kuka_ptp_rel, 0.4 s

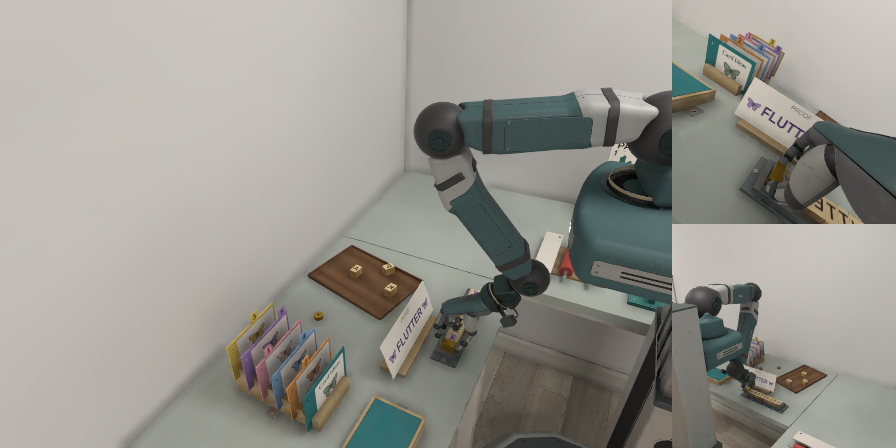R joints -14 87 131 -81 19, 335 95 39, 7 22 -97, 100 -2 7, 13, tips 16 29 123, 16 69 126, 7 45 63. Torso joints 868. Camera 146 840 847, 45 -71 -54, -86 -50 -6

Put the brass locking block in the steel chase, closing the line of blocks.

PTP_REL {A1 0.16, A2 -2.17, A3 -0.64, A4 6.19, A5 0.04}
GRIP(0.0)
SET_thumb({thumb_x -0.2, thumb_y -1.1, thumb_z 1.0})
SET_index({index_x -0.4, index_y -1.5, index_z -0.6})
